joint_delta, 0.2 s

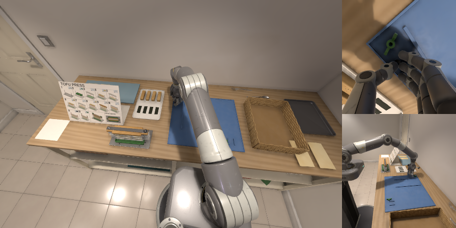R joints -24 69 -8 57 -8 64 125, 731 250 29, 0 0 -100, -59 -81 0, 1, tips 0 -14 176, 30 7 177, 0 10 178, -30 9 177. Torso joints 873. Base. Head 10 55. Camera 11 169 872, 57 10 -82, 17 -99 0

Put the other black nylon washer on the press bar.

R496477498517498507496499t500504499i500501500m500497499r500500500 B500500500
